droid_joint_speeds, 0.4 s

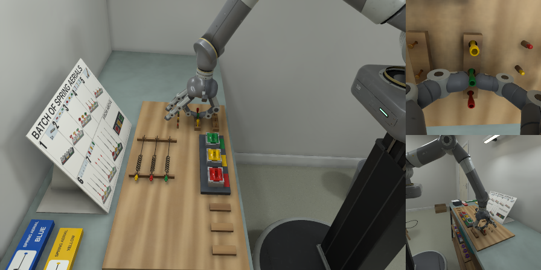R joints 29 60 -5 91 7 30 -48, 568 -314 42, 7 0 -100, 100 -6 7, 5, tips 0 -17 157, 30 112 167, 0 11 159, -30 114 166. Torso joints 916. Base. Camera 686 673 708, -12 -79 -60, -99 9 8

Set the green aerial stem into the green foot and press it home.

[0.00, -0.04, 0.00, 0.02, -0.01, 0.02, 0.00, 1.00, 0.000, 0.000, 0.000, 0.000, -0.013, 0.007, 0.000, 0.000, 0.000, 0.000, -0.024, 0.014, 0.000, 0.000, 0.000, 0.000]
